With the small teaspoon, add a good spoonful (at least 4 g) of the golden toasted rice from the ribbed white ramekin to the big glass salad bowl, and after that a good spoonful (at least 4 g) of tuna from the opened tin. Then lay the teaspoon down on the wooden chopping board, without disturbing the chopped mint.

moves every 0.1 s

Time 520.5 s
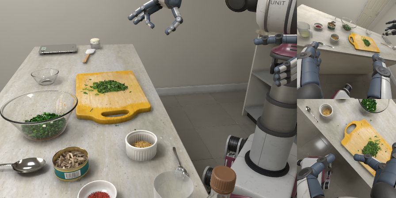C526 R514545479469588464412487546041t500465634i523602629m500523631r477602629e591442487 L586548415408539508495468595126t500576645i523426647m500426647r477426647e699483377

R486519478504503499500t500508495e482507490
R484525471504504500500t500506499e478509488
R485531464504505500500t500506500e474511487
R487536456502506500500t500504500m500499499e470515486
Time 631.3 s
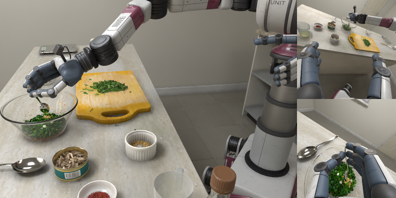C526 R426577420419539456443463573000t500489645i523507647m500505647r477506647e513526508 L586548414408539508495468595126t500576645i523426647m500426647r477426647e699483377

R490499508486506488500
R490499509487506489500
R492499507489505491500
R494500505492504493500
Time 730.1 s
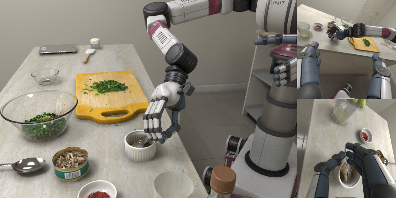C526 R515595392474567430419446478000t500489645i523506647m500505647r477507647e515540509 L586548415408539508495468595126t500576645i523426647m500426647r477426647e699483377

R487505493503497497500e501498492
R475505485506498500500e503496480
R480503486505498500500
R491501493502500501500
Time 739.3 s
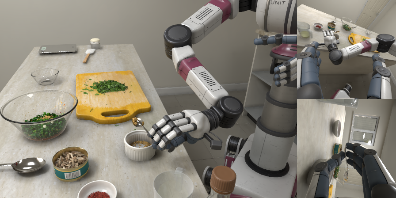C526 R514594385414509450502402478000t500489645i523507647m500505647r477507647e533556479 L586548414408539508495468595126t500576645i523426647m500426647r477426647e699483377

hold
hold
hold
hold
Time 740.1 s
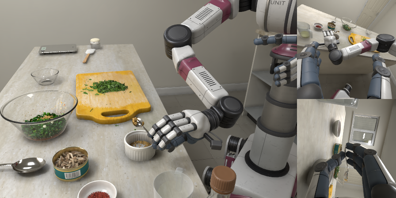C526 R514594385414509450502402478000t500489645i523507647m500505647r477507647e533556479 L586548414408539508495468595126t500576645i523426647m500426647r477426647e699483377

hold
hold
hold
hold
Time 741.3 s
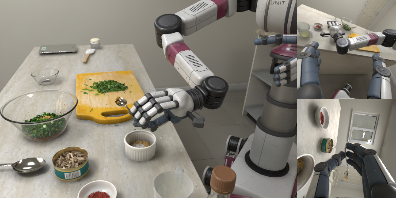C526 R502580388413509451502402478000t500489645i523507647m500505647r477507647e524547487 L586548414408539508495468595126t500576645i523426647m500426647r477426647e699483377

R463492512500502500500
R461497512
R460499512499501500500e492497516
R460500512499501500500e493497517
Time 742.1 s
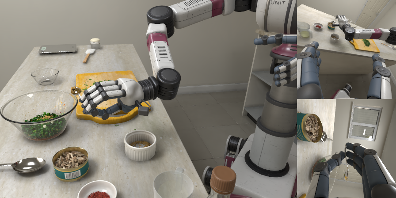C526 R467578399411508454502402479000t500489645i523507647m500505647r477507647e518543499 L586548415408539508495468595126t500576645i523426647m500426647r477426647e699483377

R460500512500501500500e497498507
R461500513499502500500
R461501513498502499500
R463500512496502497500
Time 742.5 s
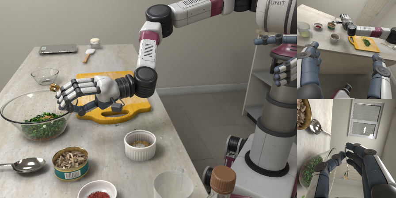C526 R450578404410508456501402480000t500489645i523507647m500505647r477507647e517542501 L586548415408539508495468595126t500576645i523426647m500426647r477426647e699483377

R470499511492502493500
R478499509488503490500
R485499507485503488500
R490499506485503488500
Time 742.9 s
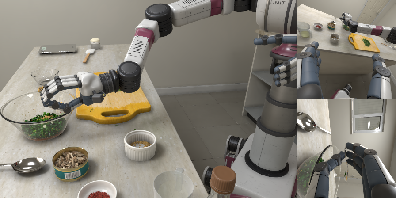C526 R441578407410512458490401493000t500489645i523507647m500505647r477507647e517541502 L586548415408539508495468595126t500576645i523426647m500426647r477426647e699483377

R493499506485504488500e499501506
R494499506485504487500e499503507
R494499505485504488500
R493498505485504488500
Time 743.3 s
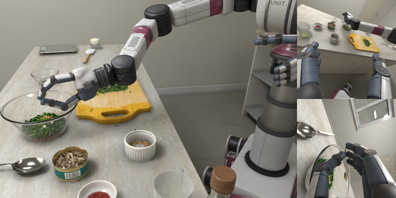C526 R437577410411520459470407519000t500489645i523507647m500505647r477507647e516542505 L586548415408539508495468595126t500576645i523426647m500426647r477426647e699483377

R493499506485504488500
R493499507485504489500
R492500508485505489500
R491499508485506489500
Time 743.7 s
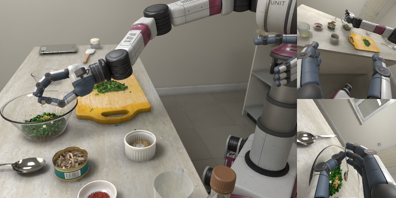C526 R434577413412526460457420541000t500489645i523507647m500505647r477507647e516541507 L586548415408539508495468595126t500576645i523426647m500426647r477426647e699483377

R491499508485506489500
R491499508486506489500
R490499509486507488500
R490499509485507488500e500502504
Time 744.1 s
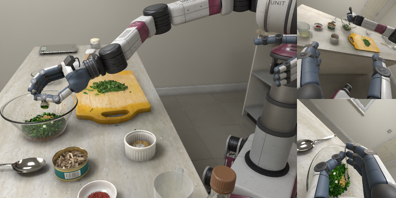C526 R430577416414533462450439561000t500489645i523506647m500505647r477507647e515541508 L586548415408539508495468595126t500576645i523426647m500426647r477426647e699483377

R491499509485506489500e500504505
R490500510486506489500
R490500509486507489500
R491499508485507489500
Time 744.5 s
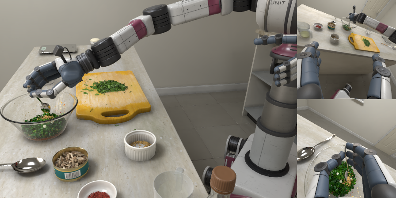C526 R426577420416539462448462577000t500489645i523506647m500505647r477507647e515542510 L586548415408539508495468595126t500576645i523426647m500426647r477426647e699483377

R491499508485507489500
R490499509486506489500
R492499508488505491500
R494500506491504493500
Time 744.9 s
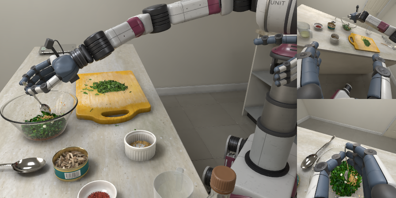C526 R422577424419544461452487586000t500489645i523506647m500505647r477507647e515541511 L586548415408539508495468595126t500576645i523426647m500426647r477426647e699483377

R497500503
R499500501499501499500
hold
R500500500
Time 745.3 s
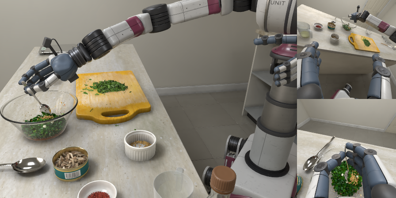C526 R421577425420545461453492588000t500489645i523506647m500505647r477507647e515541511 L586548414408539508495468595126t500576645i523426647m500426647r477426647e699483377

hold
hold
hold
hold
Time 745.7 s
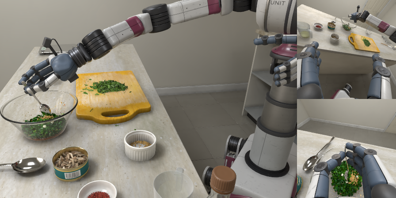C526 R421577425420545461453492588000t500489645i523506647m500505647r477507647e515541511 L586548414408539508495468595126t500576645i523426647m500426647r477426647e699483377

hold
hold
hold
hold
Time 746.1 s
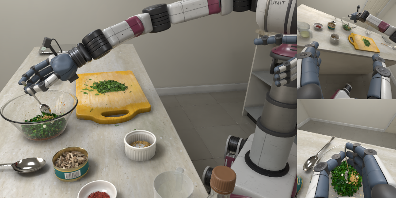C526 R421577425420545461453492588000t500489645i523506647m500505647r477507647e515541511 L586548414408539508495468595126t500576645i523426647m500426647r477426647e699483377

hold
hold
hold
hold
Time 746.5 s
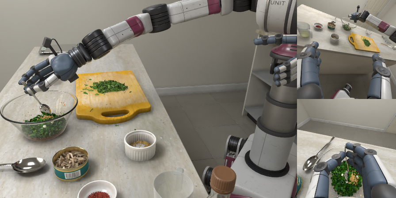C526 R421577425420545461453492588000t500489645i523506647m500505647r477507647e515541511 L586548414408539508495468595126t500576645i523426647m500426647r477426647e699483377

hold
hold
hold
Re498491500
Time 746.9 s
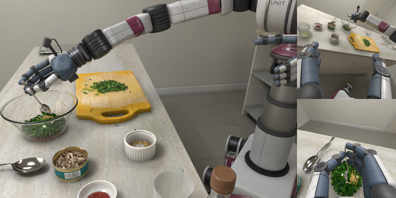C526 R421577425420545461453492588000t500489645i523506647m500505647r477507647e515541511 L586548414408539508495468595126t500576645i523426647m500426647r477426647e699483377

Re497483501
Re496480499
Re497481498
Re498481497
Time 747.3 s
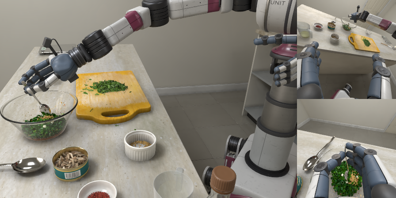C526 R421577424419545461453492588000t500489645i523506647m500505647r477507647e513533510 L586548414408539508495468595126t500576645i523426647m500426647r477426647e699483377

Re498480495
Re499482495
Re500481494
Re500482492
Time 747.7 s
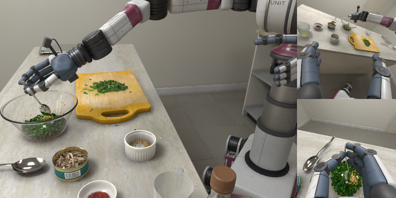C526 R421577424420545461453492588000t500489645i523506647m500505647r477507647e513526508 L586548414408539508495468595126t500576645i523426647m500426647r477426647e699483377

R500500500e501481490
Re502483490
Re502484489
Re503483488
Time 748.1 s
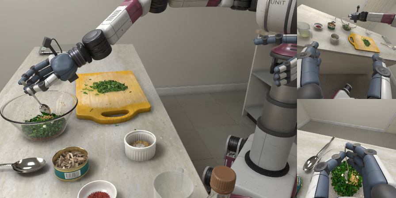C526 R421577424419545461453492588000t500489645i523506647m500505647r477507647e513519504 L586548415408539508495468595126t500576645i523426647m500426647r477426647e699483377

Re504483486 Le501500500
Re506483486
Re506485484
Re507486483
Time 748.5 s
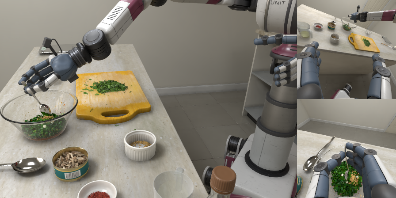C526 R421577424420545461453492588000t500489645i523506647m500505647r477507647e515512498 L586548414408539508495468595126t500576645i523426647m500426647r477426647e699483377

Re505491487
hold
hold
hold
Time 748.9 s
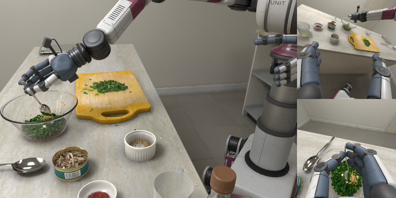C526 R421577425420545461453492588000t500489645i523506647m500505647r477507647e517510495 L586548415408539508495468595126t500576645i523426647m500426647r477426647e699483377

R508492499501497502500
R517483496502493504500
R526474495504489507500
R532469493505486509500
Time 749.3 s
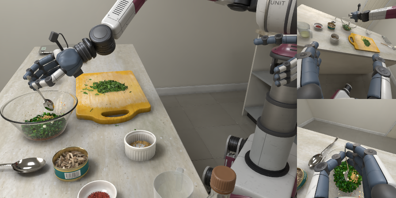C526 R426572424420543457448488584000t500489645i523506647m500505647r477507647e516503501 L586548414408539508495468595126t500576645i523426647m500426647r477426647e699483377

R535469492505485510500
R536474491505484510500
R536484491506484511500
R536493492506484511500
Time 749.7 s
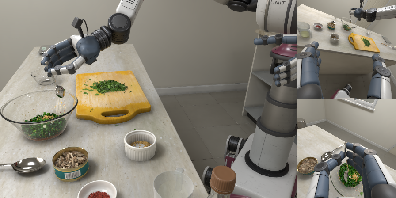C526 R443560420426534442433471568000t500489645i523506647m500505647r477507647e515495512 L586548415408539508495468595126t500576645i523426647m500426647r477426647e699483377

R537503492506484510500
R536509492505484510500
R536512491505484510500
R536513492506484510500
